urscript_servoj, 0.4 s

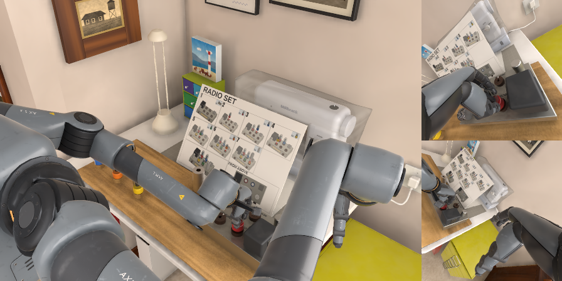R joints -46 81 50 117 98 -60 -10, 437 -499 330, 0 0 -100, 96 29 0, 96, tips 17 -13 122, 29 106 123, 6 107 125, -18 107 121. L joints 71 -11 -88 61 32 -84 106, 512 -241 119, 2 2 -100, -98 -18 -3, 20, tips 17 -26 123, 25 -62 124, 6 -64 125, -14 -43 56. Torso joints 718. Camera -138 -598 874, 68 47 -56, 56 -83 -1
servoj([-0.7946, 1.4191, 0.8740, 2.0338, 1.7070, -1.0531, -0.1724]) # right
rq_move(0) # right
set_thumb([0.017, -0.013, 0.122]) # right
set_index([0.029, 0.106, 0.123]) # right
set_middle([0.006, 0.107, 0.125]) # right
set_ring([-0.018, 0.107, 0.121]) # right
servoj([1.2319, -0.1981, -1.5336, 1.0564, 0.5552, -1.4662, 1.8512]) # left
rq_move(201) # left
set_thumb([0.017, -0.026, 0.123]) # left
set_index([0.025, -0.062, 0.124]) # left
set_middle([0.006, -0.064, 0.125]) # left
set_ring([-0.014, -0.043, 0.056]) # left
set_torso([0.718])

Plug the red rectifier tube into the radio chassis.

servoj([-0.7916, 1.4263, 0.8663, 2.0264, 1.7097, -1.0488, -0.1742]) # right
servoj([1.2696, -0.2077, -1.6022, 1.0282, 0.6239, -1.4187, 1.8890]) # left
rq_move(242) # left
set_thumb([0.021, -0.058, 0.111]) # left
set_index([0.024, -0.047, 0.119]) # left
set_middle([0.006, -0.047, 0.118]) # left
set_ring([-0.013, -0.042, 0.057]) # left
